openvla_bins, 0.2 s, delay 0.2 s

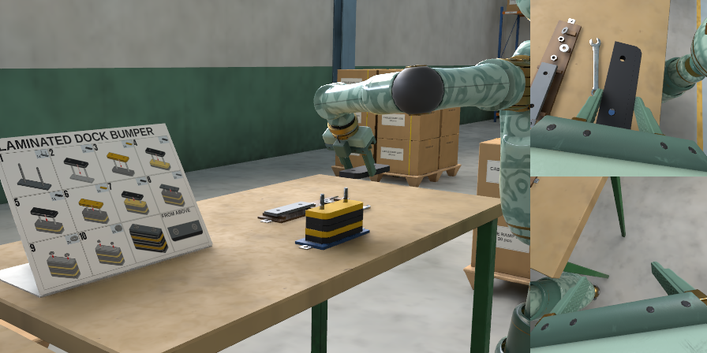R 824 -119 2149, -57 79 22, 14 -17 98, 110. L 230 -19 1569, 36 72 59, 77 13 -62, 54. Base. Camera 403, 0 -98 -17

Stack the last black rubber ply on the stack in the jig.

128 128 128 128 128 128 255 106 134 98 128 128 128 112 128 128 128
